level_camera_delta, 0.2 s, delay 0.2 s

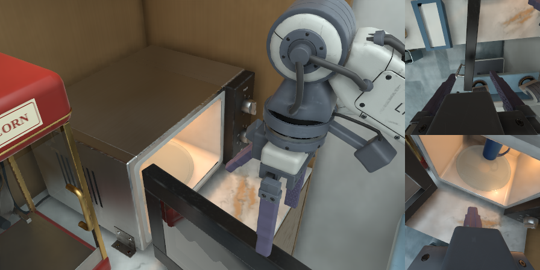R 60 519 591, -56 80 22, 26 -8 96, 0. L 95 358 300, 0 100 0, 54 0 84, 80. Camera 1532, -1 59 81, 100 1 0

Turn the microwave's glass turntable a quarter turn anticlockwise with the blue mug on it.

R428532501497503521501 L500500500
